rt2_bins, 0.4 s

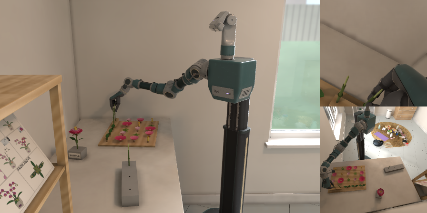R 235 -794 125, 15 14 -98, 69 -72 0, 0, tips 15 40 124, 16 55 125, 7 44 66, -10 41 58, -21 40 53. Base. Camera 1376 856 727, -67 -69 -28, -72 69 0

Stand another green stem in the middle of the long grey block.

0 128 128 161 128 128 128 255 129 128 129 128 128 128 128 128 127 128 128 127 128 129 127 128 128 128
